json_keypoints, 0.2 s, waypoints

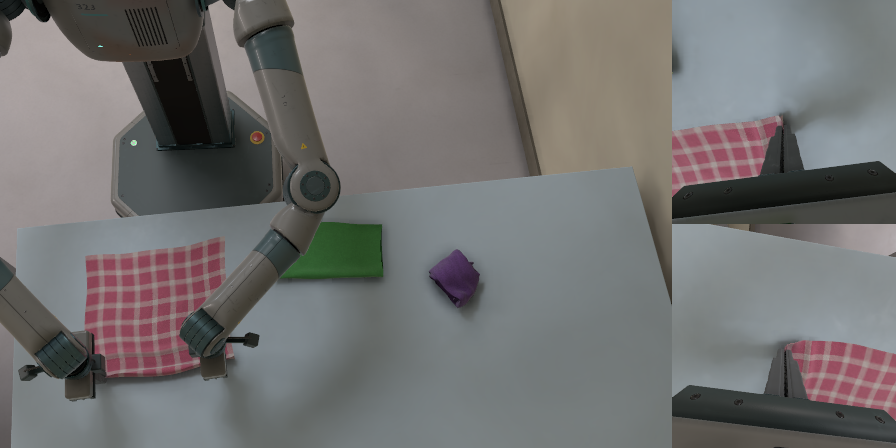R 761 -121 828, 2 0 -100, -100 -7 -2, 2. L 737 137 827, 2 0 -100, 100 8 2, 2. Base. Camera 1015 320 2430, -34 5 -94, 6 100 3
{"right": {"points": [759.2, -121.4, 948.5, 772.4, -120.6, 828.7, 750.6, -122.2, 828.3]}, "left": {"points": [734.0, 137.2, 947.5, 747.5, 138.3, 827.7, 725.5, 136.5, 827.3]}, "base": [0.0, 0.0, 0.000]}

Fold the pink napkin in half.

{"right": {"points": [741.4, -124.2, 983.4, 758.5, -122.4, 864.0, 734.9, -124.1, 863.0]}, "left": {"points": [716.3, 135.9, 981.3, 733.8, 137.0, 862.1, 711.0, 135.1, 860.9]}}
